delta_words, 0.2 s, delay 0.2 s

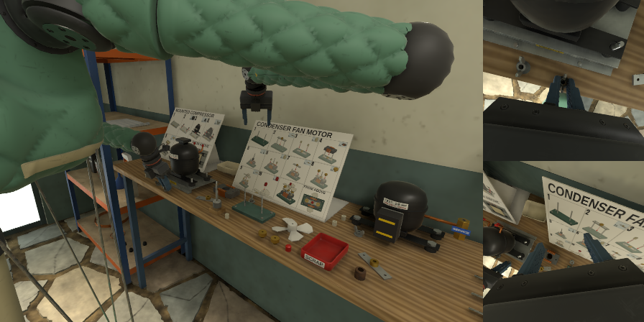R 59 175 1010, 7 88 48, 99 0 -14, 76. L -305 440 1011, 24 93 29, 76 0 -65, 14. Base. Camera 459, 0 31 95, 100 0 0

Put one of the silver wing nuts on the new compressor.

R right 0 L left 1 up 26 near 1 tipaway 0 close 14 B500500500
